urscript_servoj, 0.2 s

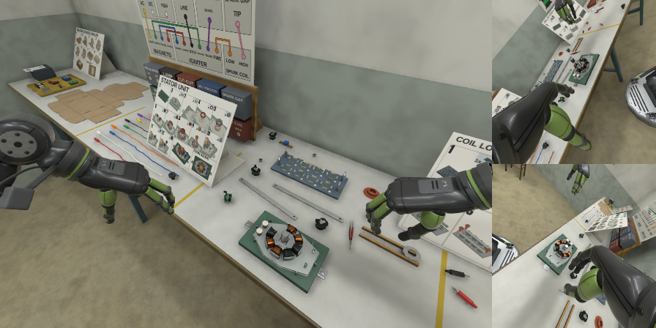R joints 101 82 -93 124 113 -62 -30, 364 -244 1012, 1 1 -100, 37 93 1, 29, tips 15 24 124, 23 68 125, 6 69 126, -10 41 66, -21 39 60. L joints 31 66 -11 123 100 -86 -25, 360 255 1005, -1 0 -100, -36 93 0, 96, tips 15 12 123, 24 -106 124, 7 -106 126, -10 -40 66, -21 -39 60. Torso joints 406. Base. Head 6 41. Camera 107 9 1383, 75 7 -66, 10 -100 0
servoj([1.7632, 1.4227, -1.6244, 2.1595, 1.9692, -1.0776, -0.5223]) # right
rq_move(178) # right
set_thumb([0.015, 0.024, 0.124]) # right
set_index([0.023, 0.068, 0.125]) # right
set_middle([0.006, 0.069, 0.126]) # right
set_ring([-0.010, 0.041, 0.066]) # right
set_little([-0.021, 0.039, 0.060]) # right
servoj([0.5443, 1.1482, -0.1956, 2.1409, 1.7520, -1.5071, -0.4363]) # left
rq_move(0) # left
set_thumb([0.015, 0.012, 0.123]) # left
set_index([0.024, -0.106, 0.124]) # left
set_middle([0.007, -0.106, 0.126]) # left
set_ring([-0.010, -0.040, 0.066]) # left
set_little([-0.021, -0.039, 0.060]) # left
set_torso([0.406])
set_base([0.000, 0.000, 0.0000])
set_head([0.0986, 0.7191])

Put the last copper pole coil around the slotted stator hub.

servoj([1.7637, 1.4243, -1.6242, 2.1616, 1.9691, -1.0769, -0.5219]) # right
set_thumb([0.015, 0.025, 0.124]) # right
set_index([0.023, 0.069, 0.125]) # right
set_middle([0.006, 0.068, 0.126]) # right
set_ring([-0.010, 0.040, 0.065]) # right
servoj([0.5420, 1.1501, -0.1934, 2.1431, 1.7527, -1.5061, -0.4357]) # left
set_index([0.024, -0.106, 0.125]) # left
set_base([-0.024, -0.033, -0.1128])
set_head([0.1006, 0.7184])
